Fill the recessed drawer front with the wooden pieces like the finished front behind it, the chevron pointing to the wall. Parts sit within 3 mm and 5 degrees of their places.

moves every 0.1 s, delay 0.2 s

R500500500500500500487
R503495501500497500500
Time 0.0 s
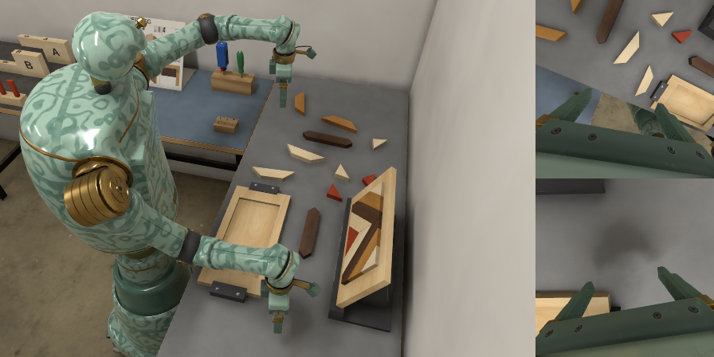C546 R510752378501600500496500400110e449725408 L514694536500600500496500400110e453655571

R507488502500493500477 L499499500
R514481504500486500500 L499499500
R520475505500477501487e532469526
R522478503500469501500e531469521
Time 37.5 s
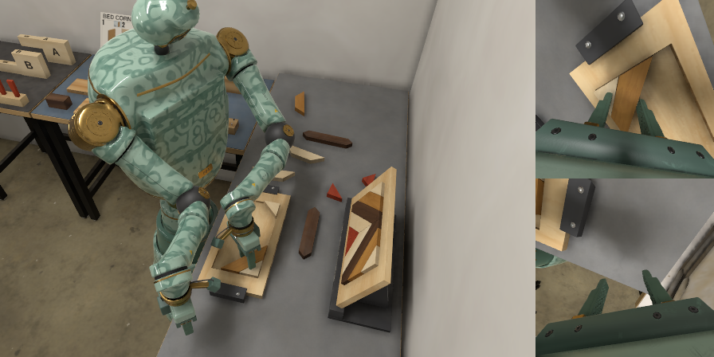C546 R451741365500600500541500409060e451710434 L489756417510599486450517585044e511701491

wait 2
L499499501
L499497501
L499494501
L501491502500499500504
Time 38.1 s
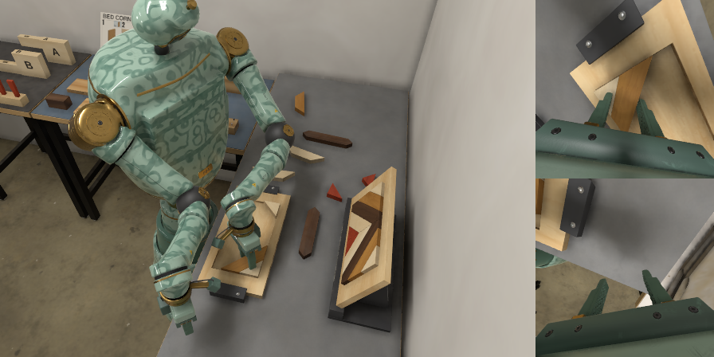C546 R451741365500600500541500409060e451710434 L489756417510599486450517585043e511701491

L509486505501496501500
L518484510502491502505
L533489518503484502500
L547496525504477503504
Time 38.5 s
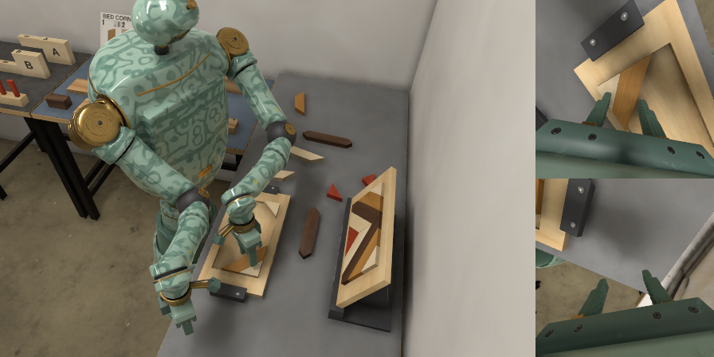C546 R451741365500600500541500409060e451710434 L491751419509599487446516583052e515699493

L559501532504470505500
L567504536504467506504
L562505533503470506500
L551505527503474506500
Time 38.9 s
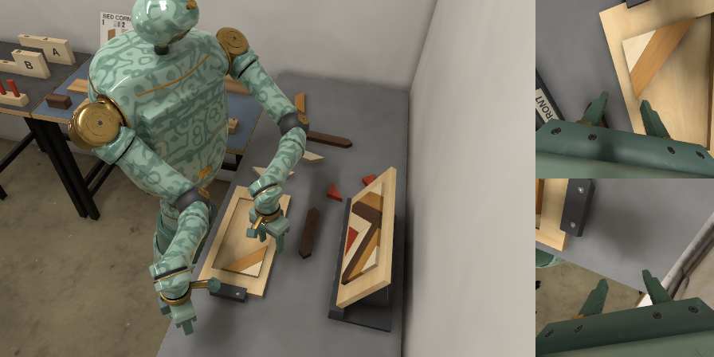C546 R451741365500600500541500409060e451710434 L517750432506600496415507552060e527697505

L534505518502482504500
L521503510501490502500
L509502505500495500500
hold
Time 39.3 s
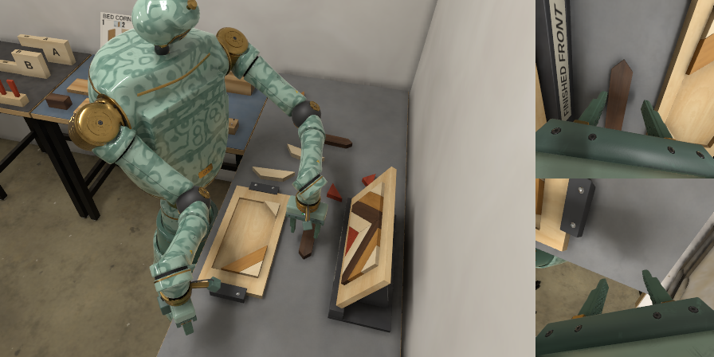C546 R451741365500600500541500409060e451710434 L533752441500600500404500527060e533696513

hold
L499500500
hold
hold
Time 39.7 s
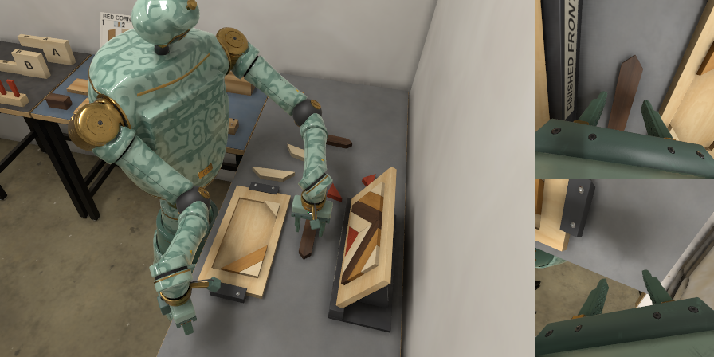C546 R451741365500600500541500409060e451710434 L534753441500600500403500524060e533696514

hold
L500506500500500500495
L500512500500501500489
L499514500
L499512500500500500500
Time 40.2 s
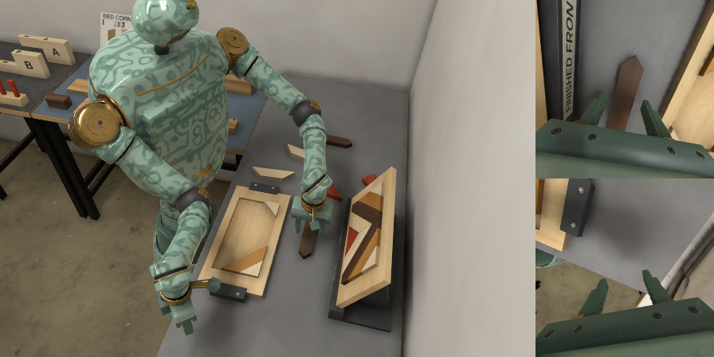C546 R451741365500600500541500409060e451710434 L534755441500600500403500525049e532697513

L500508500
L500504501500500500484
hold
hold
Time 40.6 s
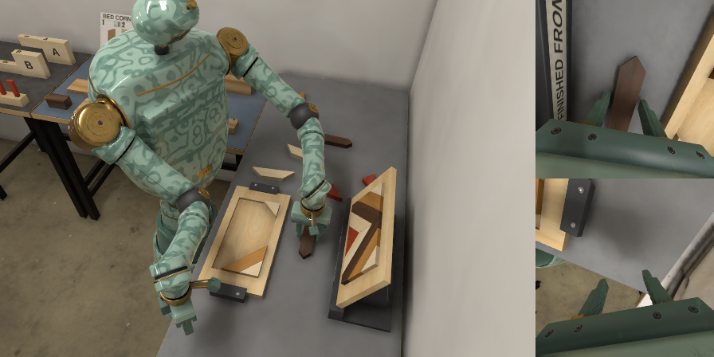C546 R451741365500600500541500409060e451710434 L534759441500600500403500525039e531699513

hold
L500499500500500500493
L500493500500500500504
L499484500
L497475500500501500500
L493470499500503500500
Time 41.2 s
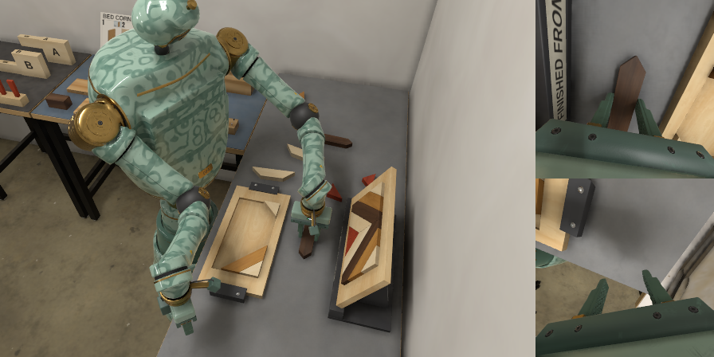C546 R451741365500600500541500409060e451710434 L534757441500600500403500525039e532697513

L481476495500507500500e500494493
L466486490501513500500
L449495484501519500500
L436499480500524500500
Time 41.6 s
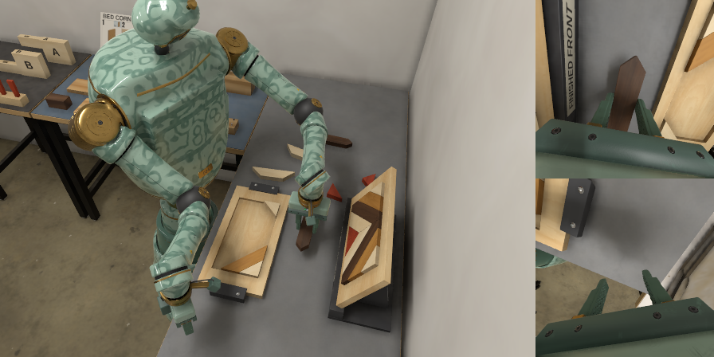C546 R451741365500600500541500409060e451710434 L528747440500600500405500532039e532695511

L429502478500527500500
L428504478500528500500
L436505481499525500500
L447505484499520501500
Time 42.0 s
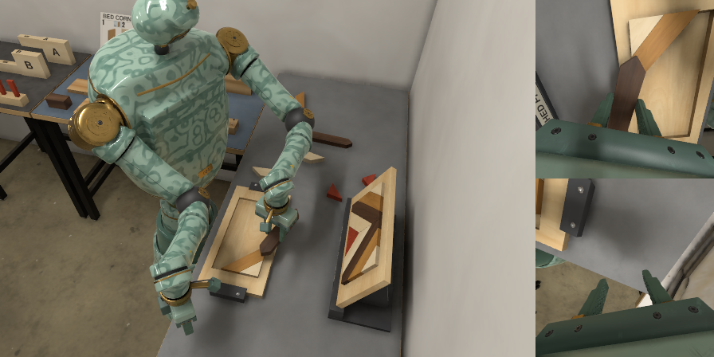C546 R451741365500600500541500409060e451710434 L500747431500600501424500565039e521697497

L464504489500514501500
L478503494500509500500e484505491
L490502498
hold
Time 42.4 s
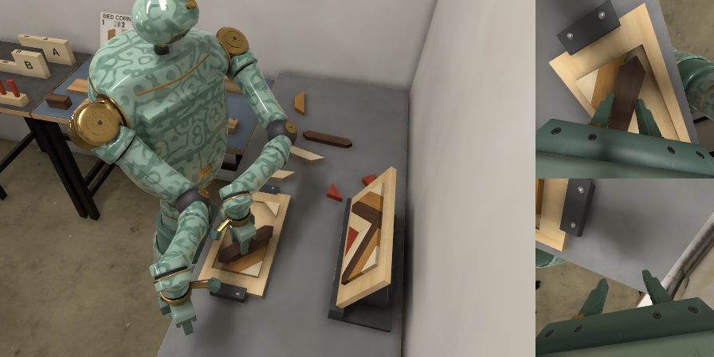C546 R451741365500600500541500409060e451710434 L479750424500600501445500584039e510698489

hold
hold
L500500500
hold
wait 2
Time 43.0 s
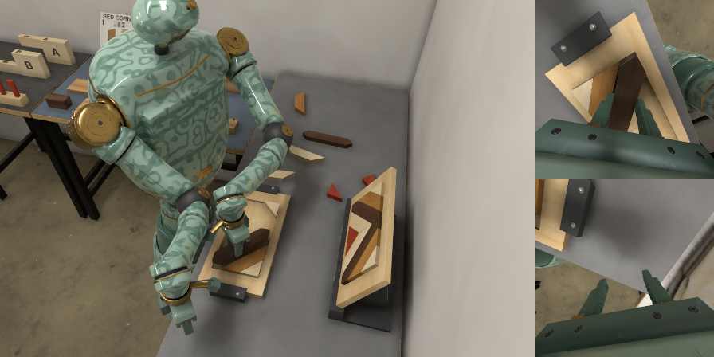C546 R451741365500600500541500409060e451710434 L479750424500600500446500584039e509699489

L500503500
L500507500
L499510501
L500511501
L500508500
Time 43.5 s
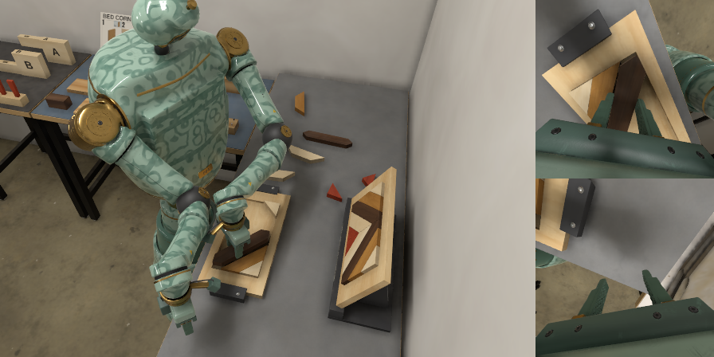C546 R451741365500600500541500409060e451710434 L479754424500600500446500584039e509700489

L500504499500501500500
L499501498500502500500
L498499496500503500500
L498499497500503500500
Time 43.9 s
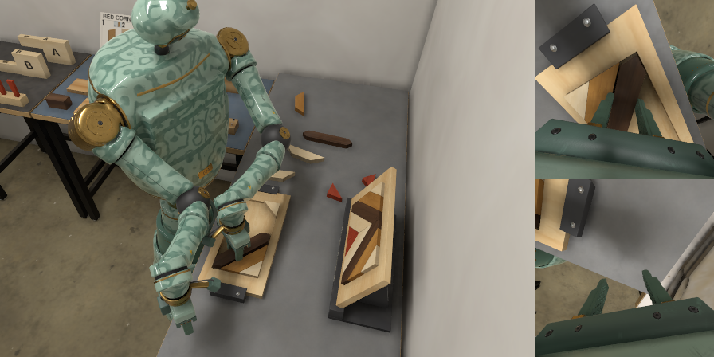C546 R451741365500600500541500409060e451710434 L479756424500600500447500585039e507701489

L499499499500501500510
L500500500500500500505
hold
hold
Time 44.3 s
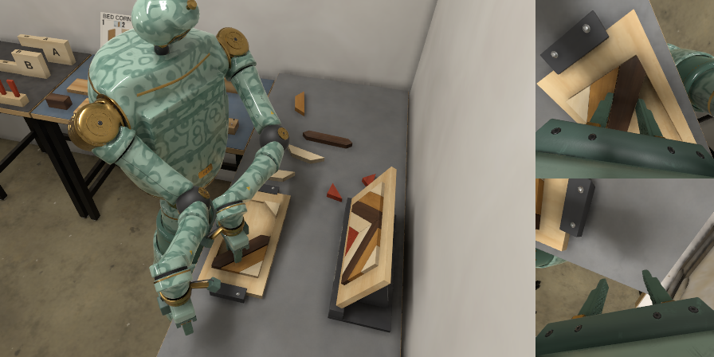C546 R451741365500600500541500409060e451710434 L478756423500600501449499586044e507701489

hold
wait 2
L500495501
L500491501500500500504
L503487505
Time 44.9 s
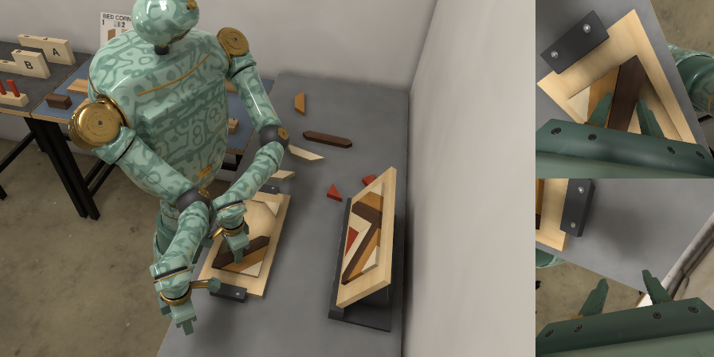C546 R451741365500600500541500409060e451710434 L478754423500600500449500586044e507701489

L508485511500499500505
L514489519500497500500
L519495528500495500504
L526498538500494500500
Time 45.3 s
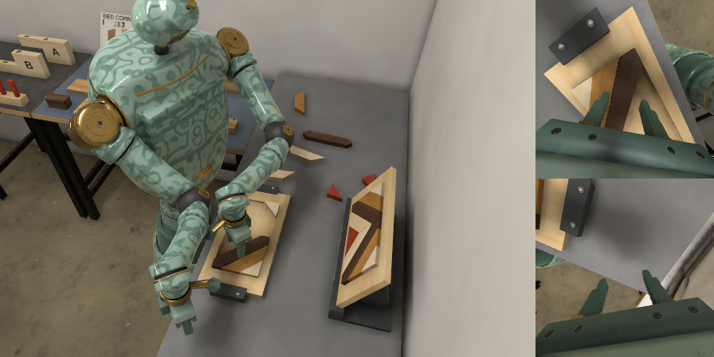C546 R451741365500600500541500409060e451710434 L482750427500600500447500585053e513699492

L532500547501493500504e534504544
L536500557501491500500e535503555
L539500566501489500500e535500566
L540501571501489500500e530496574
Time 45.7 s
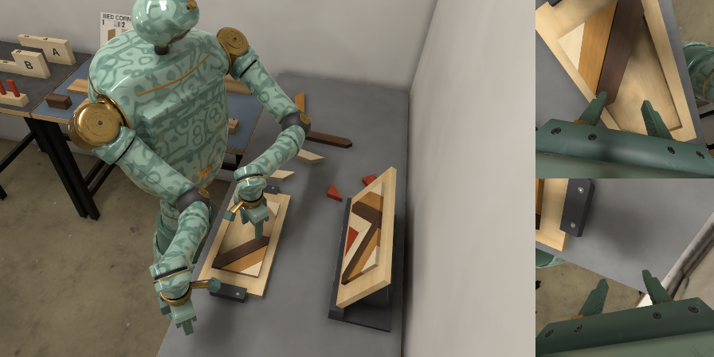C546 R451741365500600500541500409060e451710434 L495749447500600500438500578061e528701511

L539501574501489500500e523493580
L536500575501488500500e515488584
L533501576501488500500e506482586
L531501577501489500500e496475587
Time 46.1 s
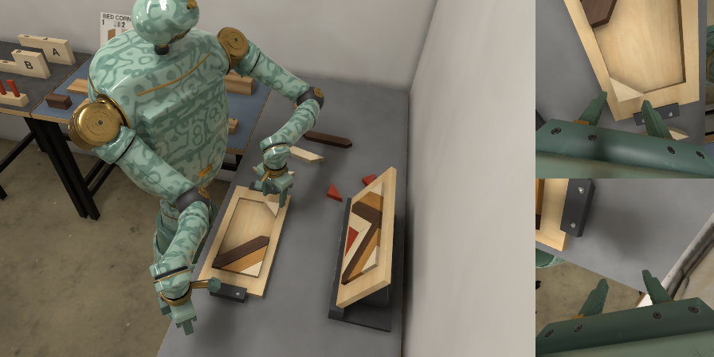C546 R451741365500600500541500409060e451710434 L512749478500600499425501566061e538698546

L529501578501489501500
L526500578501488501500
L524500578501488500500
L521500579500489500500
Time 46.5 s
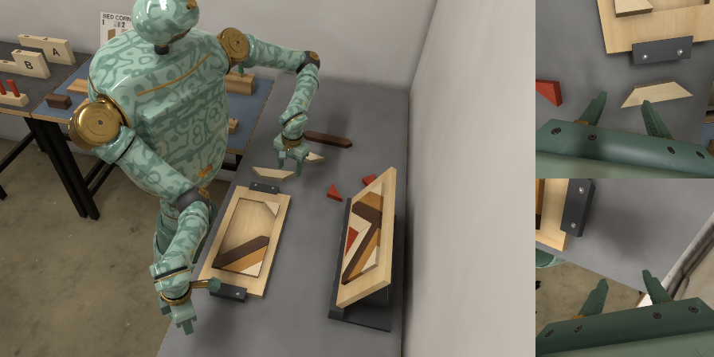C546 R451741365500600500541500409060e451710434 L525749516499600500414500550061e534683583

L518500580500489500500
L516500581501488500500
L514499582501488500500e467434521
L511499582500488500500e468446513
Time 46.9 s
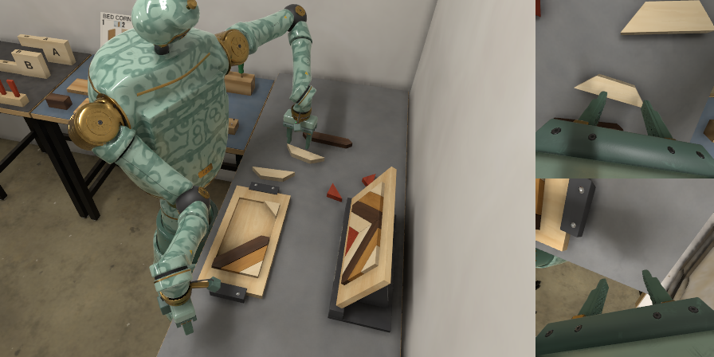C546 R451741365500600500541500409060e451710434 L532749547499600500407499537061e521652604

L509500582500488499500e472458507
L506500580500489499500e478470503
L504500577500490500500e483481503
L502502570501491500500e486492505
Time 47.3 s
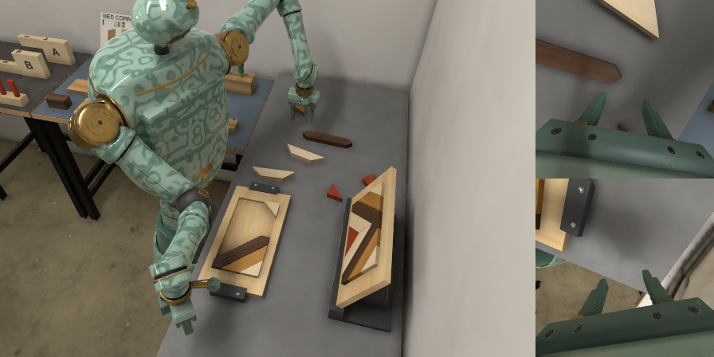C546 R451741365500600500541500409060e451711434 L536749583500600500402500520061e508632607

L500504559501493500500
L499506547500495500500
L499506537500496500500
L499505524501497500500
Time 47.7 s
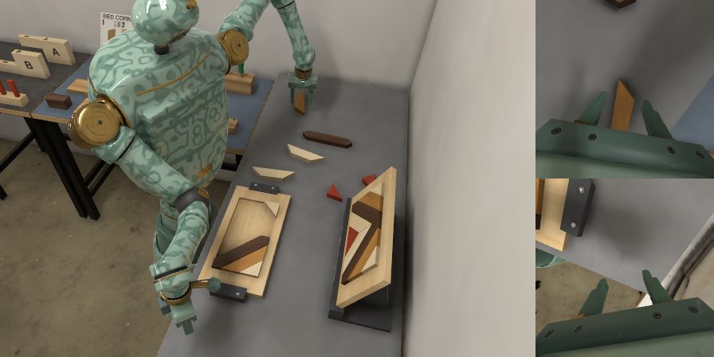C546 R451741365500600500541500409060e451710434 L536751609500600499400500508061e502632611

L499503514501498500500
L499501506
L499501502
hold
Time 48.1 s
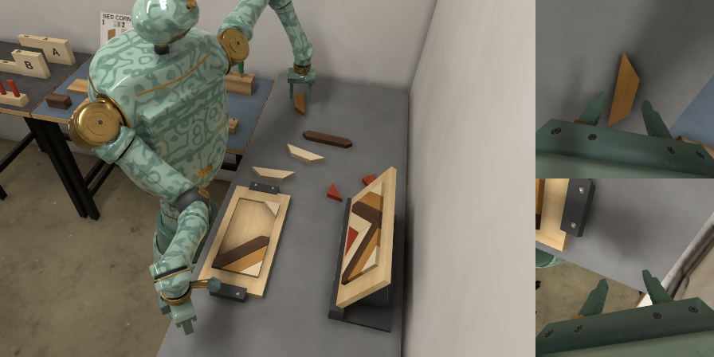C546 R451741365500600500541500409060e451710434 L536752617500600500400500505061e501635612

hold
hold
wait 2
L501505500500500500495
L501511500500500500489
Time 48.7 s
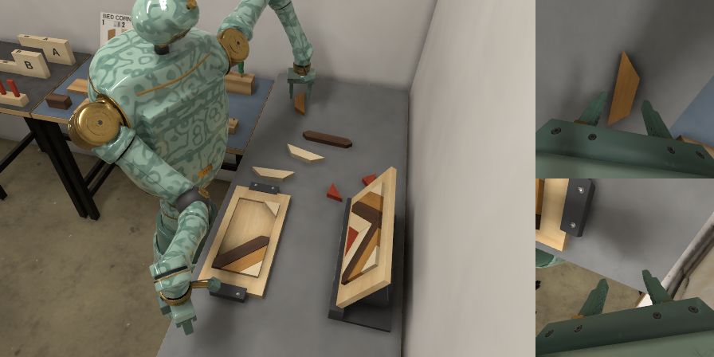C546 R451741365500600500541500409060e451710434 L535753617500600500400500505061e501635612

L500513500
L500512501
L500507501
L500503500500500500484
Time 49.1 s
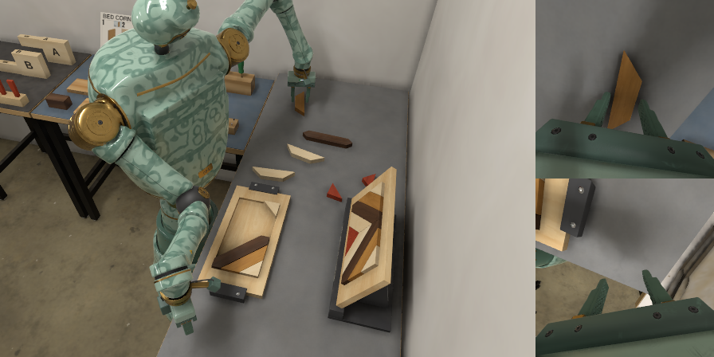C546 R451741365500600500541500409060e451710434 L536758617500600500400500505050e504639612

hold
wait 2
L500499500500500500493
L500493500500500500504
L500485500
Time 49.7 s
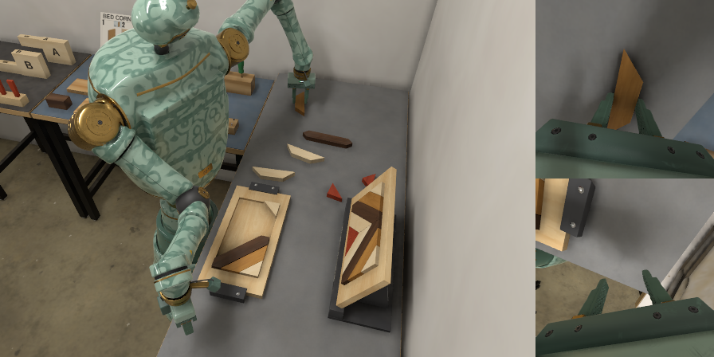C546 R451741365500600500541500409060e451710434 L536759617500600500400500505038e504639612

L499475498500501500500
L500470494500503500500
L502477485500506500500
L504487474499511500500
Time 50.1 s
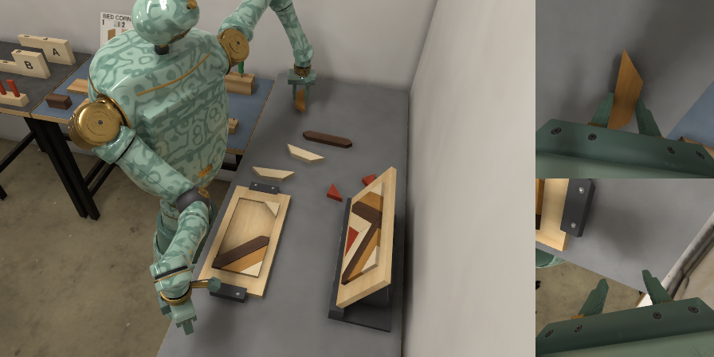C546 R451741365500600500541500409060e451710434 L536751617500600500400500506038e499632612

L507495461499517500500
L507498449500522500500
L506500437500527500500
L505500428499532500500
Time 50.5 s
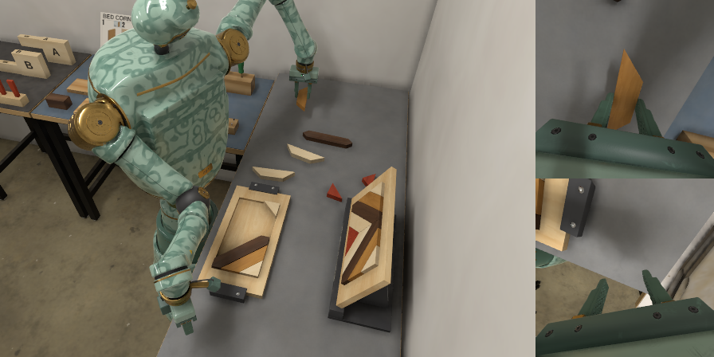C546 R451741365500600499541500409060e451710434 L538746603500600500404500527038e503629609

L502500423499535500500
L499499423499535499500e522530496
L495499424499534499500e524540495
L492499424499535500500
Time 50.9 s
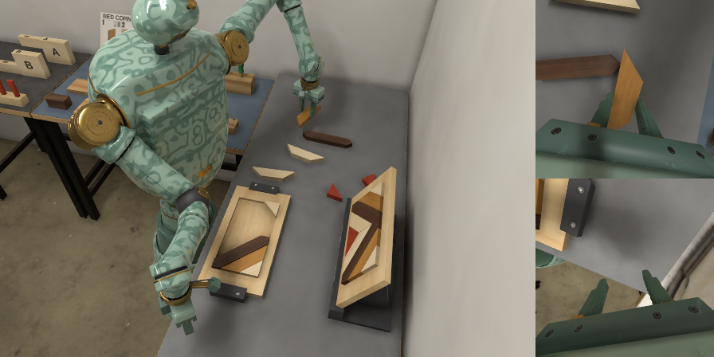C546 R451741365500600500541500409060e451711434 L540746572500600501428499569038e512637607

L488500426499535500500
L484500427500535500500
L481499428500535499500
L477500429499535499500
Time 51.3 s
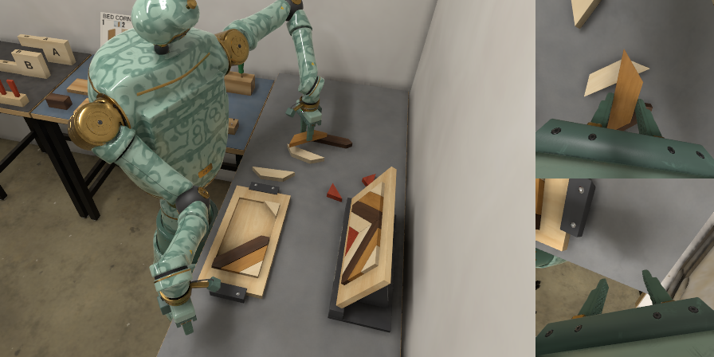C546 R451741365500600500541500409060e451710434 L536746538500600500473500596038e525662599

L473500429499535500500
L469500429500536500500
L466500431500535499500
L462500432500535500500
